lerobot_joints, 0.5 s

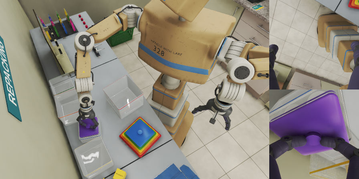R joints 92 22 -125 68 -42 2 37, 555 -254 904, 32 8 -94, -25 97 0, 21, tips 0 -20 130, 0 17 131. L joints 146 44 -123 128 -73 35 -102, 300 298 1151, 0 0 -100, 0 -100 0, 126, tips 0 75 146, 0 -74 147. Torso joints 585. Base. Camera 756 227 1925, -45 -32 -83, -53 85 -4
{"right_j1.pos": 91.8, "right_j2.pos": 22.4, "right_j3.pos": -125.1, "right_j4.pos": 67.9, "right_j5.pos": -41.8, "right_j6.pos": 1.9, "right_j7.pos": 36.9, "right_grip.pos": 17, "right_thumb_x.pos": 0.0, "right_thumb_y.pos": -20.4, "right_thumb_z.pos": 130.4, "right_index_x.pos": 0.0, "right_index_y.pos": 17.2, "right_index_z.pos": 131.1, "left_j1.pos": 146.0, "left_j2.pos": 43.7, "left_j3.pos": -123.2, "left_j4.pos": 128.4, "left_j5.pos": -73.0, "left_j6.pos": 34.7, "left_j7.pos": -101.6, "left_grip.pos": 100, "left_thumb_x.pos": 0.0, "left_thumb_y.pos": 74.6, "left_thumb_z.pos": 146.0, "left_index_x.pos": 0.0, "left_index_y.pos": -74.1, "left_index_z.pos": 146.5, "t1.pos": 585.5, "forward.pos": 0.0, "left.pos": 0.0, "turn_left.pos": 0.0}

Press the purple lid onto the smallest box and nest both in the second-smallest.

{"right_j1.pos": 88.9, "right_j2.pos": 21.6, "right_j3.pos": -125.3, "right_j4.pos": 65.3, "right_j5.pos": -39.8, "right_j6.pos": 1.3, "right_j7.pos": 35.9, "right_grip.pos": 5, "right_thumb_x.pos": 0.0, "right_thumb_y.pos": 2.6, "right_thumb_z.pos": 114.2, "right_index_x.pos": 0.0, "right_index_y.pos": -17.8, "right_index_z.pos": 102.1, "left_j1.pos": 145.9, "left_j2.pos": 43.7, "left_j3.pos": -123.2, "left_j4.pos": 128.4, "left_j5.pos": -73.0, "left_j6.pos": 34.7, "left_j7.pos": -101.6, "left_grip.pos": 100, "left_thumb_x.pos": 0.0, "left_thumb_y.pos": 74.6, "left_thumb_z.pos": 146.0, "left_index_x.pos": 0.0, "left_index_y.pos": -74.1, "left_index_z.pos": 146.5, "t1.pos": 585.5, "forward.pos": 0.0, "left.pos": -0.1, "turn_left.pos": 0.0}
